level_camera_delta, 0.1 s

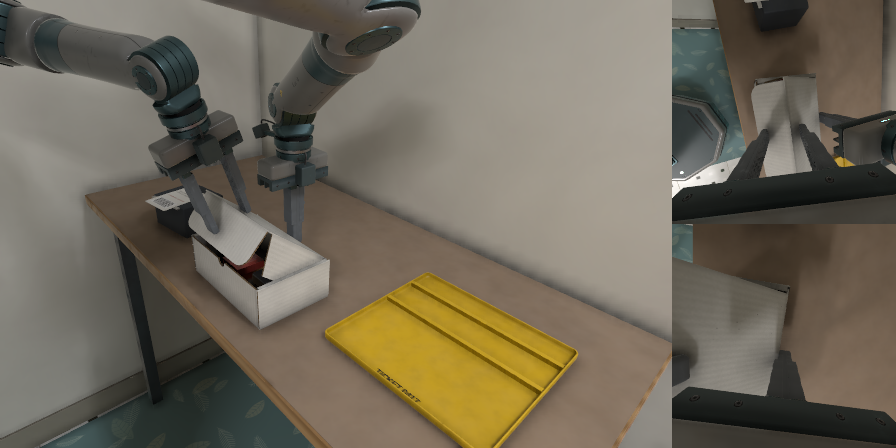R -67 426 776, 0 100 0, 74 0 67, 0. L -175 345 695, 22 95 21, 71 -30 64, 56. Base. Camera 502, 2 46 89, 100 -4 0

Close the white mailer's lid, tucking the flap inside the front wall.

R500500500500500500500 L509513508503500497499 B500500500
